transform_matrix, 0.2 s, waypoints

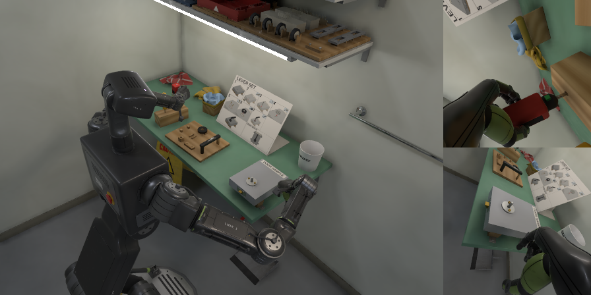R 538 -280 121, 1 0 -100, 44 90 1, 40, tips 15 9 125, 15 85 125, 6 44 74, -10 40 66, -21 39 59. L 647 631 172, 9 96 -26, -100 9 -1, 36, tips 16 -21 124, 24 -72 125, 6 -72 125, -10 -40 58, -21 -40 53. Base. Camera -289 -797 1147, 52 58 -63, 76 -65 4
right matrix: -0.896 0.443 0.010 0.538 0.443 0.896 0.002 -0.280 -0.008 0.006 -1.000 0.121; gripper: 0.040; thumb: 0.015 0.009 0.125; index: 0.015 0.085 0.125; middle: 0.006 0.044 0.074; ring: -0.010 0.040 0.066; little: -0.021 0.039 0.059
left matrix: -0.010 -0.996 0.088 0.647 -0.261 0.088 0.961 0.631 -0.965 -0.014 -0.260 0.172; gripper: 0.036; thumb: 0.016 -0.021 0.124; index: 0.024 -0.072 0.125; middle: 0.006 -0.072 0.125; ring: -0.010 -0.040 0.058; little: -0.021 -0.040 0.053
base: 0.000 0.000 0.000

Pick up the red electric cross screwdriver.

right matrix: -0.896 0.443 0.010 0.538 0.443 0.896 0.003 -0.279 -0.007 0.007 -1.000 0.121; gripper: 0.041; thumb: 0.015 0.008 0.125
left matrix: -0.009 -0.996 0.088 0.648 -0.260 0.087 0.962 0.632 -0.965 -0.015 -0.260 0.188; gripper: 0.021; thumb: 0.016 -0.039 0.120; index: 0.023 -0.061 0.123; middle: 0.006 -0.061 0.122; ring: -0.010 -0.041 0.057; little: -0.021 -0.041 0.052
